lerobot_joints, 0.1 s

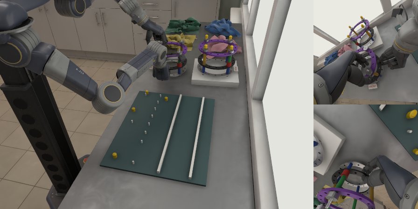R joints -4 53 -63 66 61 -63 153, 495 211 52, 12 94 -31, -4 -31 -95, 0, tips 15 39 123, 23 54 125, 6 53 126, -10 43 56, -22 42 51. L joints 69 97 -97 124 56 -65 72, 442 246 149, 0 -1 -100, -99 -13 0, 35, tips 15 -22 125, 24 -71 126, 6 -72 126, -10 -40 66, -21 -39 60. Torso joints 655. Base. Camera 548 -823 641, -9 78 -62, 100 8 -4
{"right_j1.pos": -4.0, "right_j2.pos": 53.4, "right_j3.pos": -63.1, "right_j4.pos": 66.1, "right_j5.pos": 60.9, "right_j6.pos": -63.2, "right_j7.pos": 153.0, "right_grip.pos": 0, "right_thumb_x.pos": 14.6, "right_thumb_y.pos": 39.3, "right_thumb_z.pos": 123.4, "right_index_x.pos": 23.0, "right_index_y.pos": 53.6, "right_index_z.pos": 125.2, "right_middle_x.pos": 6.0, "right_middle_y.pos": 52.6, "right_middle_z.pos": 125.7, "right_ring_x.pos": -10.0, "right_ring_y.pos": 43.5, "right_ring_z.pos": 55.6, "right_little_x.pos": -22.0, "right_little_y.pos": 41.7, "right_little_z.pos": 50.6, "left_j1.pos": 69.3, "left_j2.pos": 97.2, "left_j3.pos": -97.3, "left_j4.pos": 123.6, "left_j5.pos": 56.5, "left_j6.pos": -64.7, "left_j7.pos": 72.4, "left_grip.pos": 36, "left_thumb_x.pos": 15.4, "left_thumb_y.pos": -21.8, "left_thumb_z.pos": 124.6, "left_index_x.pos": 23.6, "left_index_y.pos": -71.4, "left_index_z.pos": 125.7, "left_middle_x.pos": 6.1, "left_middle_y.pos": -71.7, "left_middle_z.pos": 125.8, "left_ring_x.pos": -9.9, "left_ring_y.pos": -40.1, "left_ring_z.pos": 66.0, "left_little_x.pos": -21.0, "left_little_y.pos": -39.2, "left_little_z.pos": 59.6, "t1.pos": 654.9, "forward.pos": 0.0, "left.pos": 0.0, "turn_left.pos": 0.0}

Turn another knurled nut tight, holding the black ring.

{"right_j1.pos": -4.1, "right_j2.pos": 53.5, "right_j3.pos": -63.0, "right_j4.pos": 66.0, "right_j5.pos": 61.1, "right_j6.pos": -63.4, "right_j7.pos": 152.9, "right_grip.pos": 0, "right_thumb_x.pos": 15.7, "right_thumb_y.pos": 64.2, "right_thumb_z.pos": 112.4, "right_index_x.pos": 21.9, "right_index_y.pos": 44.6, "right_index_z.pos": 122.0, "right_middle_x.pos": 4.0, "right_middle_y.pos": 28.1, "right_middle_z.pos": 107.3, "right_ring_x.pos": -10.3, "right_ring_y.pos": 42.9, "right_ring_z.pos": 55.8, "right_little_x.pos": -21.7, "right_little_y.pos": 41.6, "right_little_z.pos": 50.5, "left_j1.pos": 56.8, "left_j2.pos": 95.7, "left_j3.pos": -96.7, "left_j4.pos": 121.4, "left_j5.pos": 54.7, "left_j6.pos": -87.7, "left_j7.pos": 101.5, "left_grip.pos": 36, "left_thumb_x.pos": 15.6, "left_thumb_y.pos": -22.6, "left_thumb_z.pos": 124.6, "left_index_x.pos": 24.0, "left_index_y.pos": -71.9, "left_index_z.pos": 125.7, "left_middle_x.pos": 6.1, "left_middle_y.pos": -71.7, "left_middle_z.pos": 125.8, "left_ring_x.pos": -10.0, "left_ring_y.pos": -40.2, "left_ring_z.pos": 65.8, "left_little_x.pos": -21.4, "left_little_y.pos": -39.2, "left_little_z.pos": 59.1, "t1.pos": 655.0, "forward.pos": 0.0, "left.pos": 0.0, "turn_left.pos": 0.0}
